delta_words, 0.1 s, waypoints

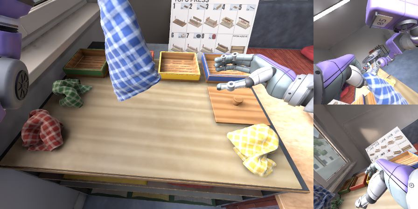R 163 212 282, -93 31 20, 19 -6 98, 80, tips 15 -1 124, 21 94 125, 4 94 125, -12 95 122. L -50 41 283, 49 86 -13, -83 51 22, 0, tips 12 -42 124, 21 -47 125, 3 -50 126, -12 -47 121. Base. Head 0 50. Camera 433, 0 77 64, 100 0 0

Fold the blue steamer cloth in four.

R right 0 tipright 1 close 1t500500500i500500500m500500500 L right 35 down 12 away 28 tipaway 0t510459474i497524486m502516491r500499500 B500500500 E496501
